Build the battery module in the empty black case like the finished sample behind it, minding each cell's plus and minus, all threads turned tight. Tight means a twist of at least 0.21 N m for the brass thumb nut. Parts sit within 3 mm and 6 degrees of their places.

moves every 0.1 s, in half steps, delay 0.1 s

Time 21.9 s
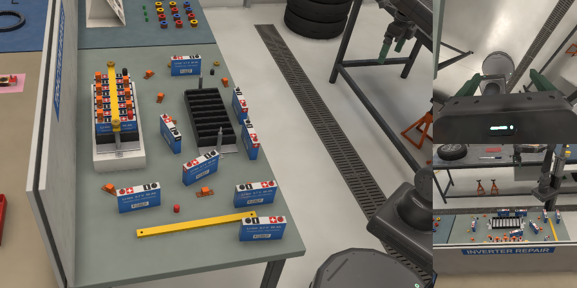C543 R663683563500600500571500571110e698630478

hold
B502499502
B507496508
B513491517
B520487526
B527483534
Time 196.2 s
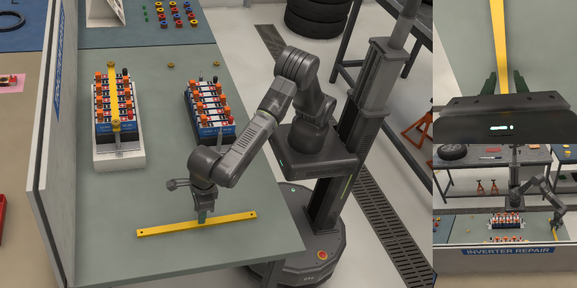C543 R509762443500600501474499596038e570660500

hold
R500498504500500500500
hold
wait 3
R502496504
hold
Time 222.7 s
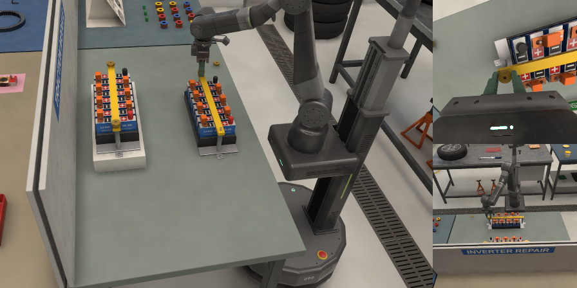C543 R505743608500600500498500400032e575638571

hold
R502500498
hold
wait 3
R502498500500456500500
R502498500500410500500
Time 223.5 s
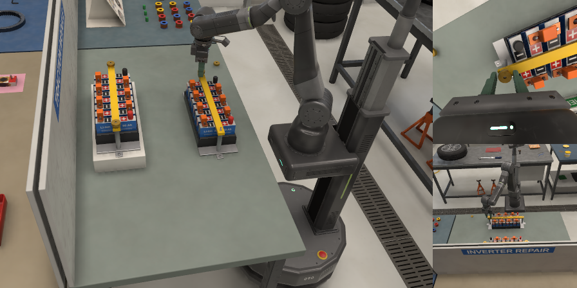C543 R505743608500600501497501400036e575637571

R502498498498392500500
R502500498498392500500
R502500500500392500500
R502498498500392500500
R502498498500392500500
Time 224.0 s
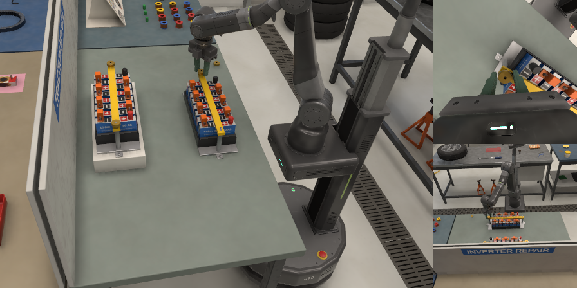C543 R505743609500600500583500444036e575637571

R502498498500392500500
R502498500500390500500
R502498500500390500500
R502500500500392500500
R502500498500392500500
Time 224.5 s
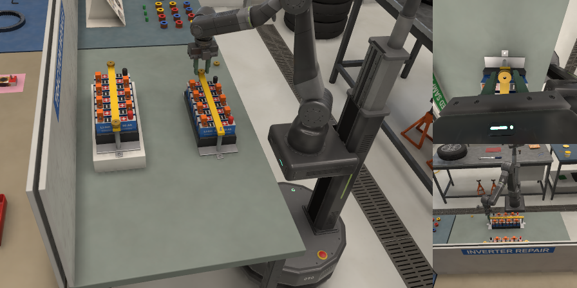C543 R505743609500600500591500542036e575637571

R502498498500392500500
R502498498500392500500
R502498500500392500500
R500500500500392500500
R500500498500392500500
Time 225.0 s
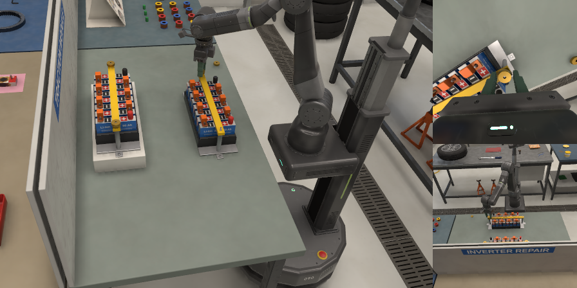C543 R505743609500600500511500599036e575637571

R502498498500392500500
R502498498502392500500
R502498500502392500500
R502498500500392500500
R502498500500392500500
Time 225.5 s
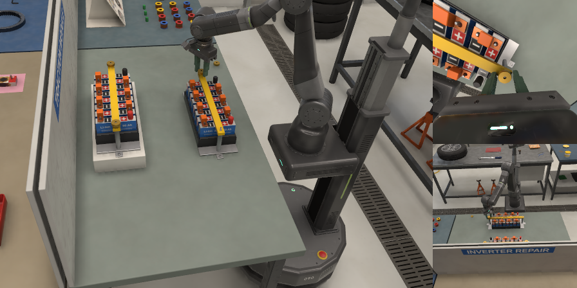C543 R505743608500600501421500561036e575637571

R502500498500390500500
R502500498500390500500
R502498498500392500500
R502498500500392500500
R502498500500392500500
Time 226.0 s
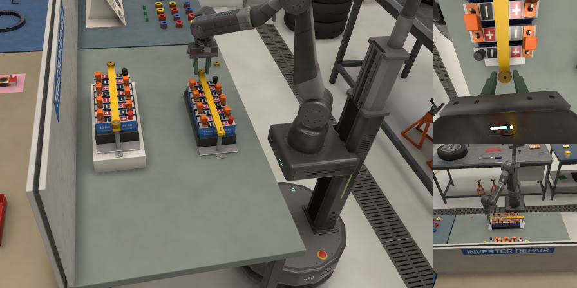C543 R505743608500600500407500464036e575637571

R502500498500400500464
R502498498500436500500
R502498498500474500500
hold
hold
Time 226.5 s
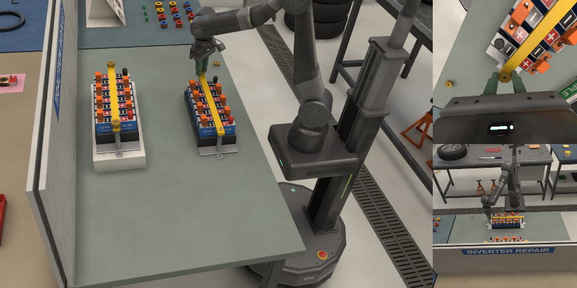C543 R505743608500600500444500417029e575637571

hold
hold
R502500500500546500500
R502500500500590500500
R502500500500606500500
R502500500502608500500
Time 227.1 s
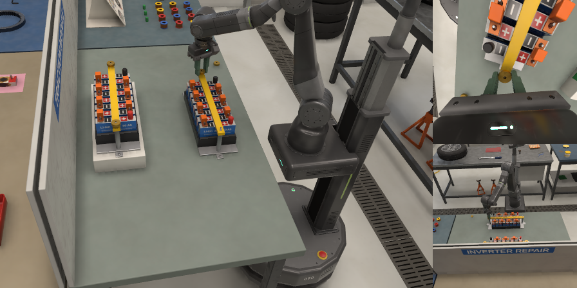C543 R505743608500600500414500448028e575637571

R502500500502610500500
R502500500500608500500
R502500500500608500500
R502498500500608500500
R502498500500608500500
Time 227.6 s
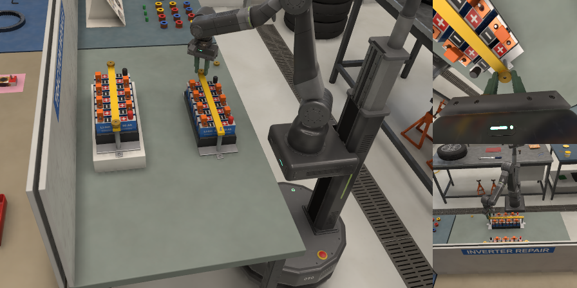C543 R505743608500600500411500547028e575637571

R502498500502608500500
R502498500502610500500
R502498500500610500500
R502498500500608502500
R502498500502608502500
